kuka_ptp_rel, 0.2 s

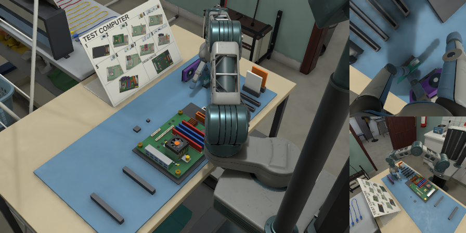R joints -29 78 52 66 0 62 -49, 532 -296 61, 0 0 -100, 100 1 0, 0, tips 0 -6 156, 118 0 143, 0 7 156, -118 0 144. Torso joints 580. Base. Camera -167 724 1070, 46 -52 -72, -75 -66 1

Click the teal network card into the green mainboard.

PTP_REL {A1 0.02, A2 -0.03, A3 -0.08, A4 -0.02, A5 0.00, A6 0.10, A7 0.01}
SET_index({index_x -4.3, index_y 0.0, index_z 3.0})
SET_ring({ring_x 4.1, ring_y 0.0, ring_z 3.5})
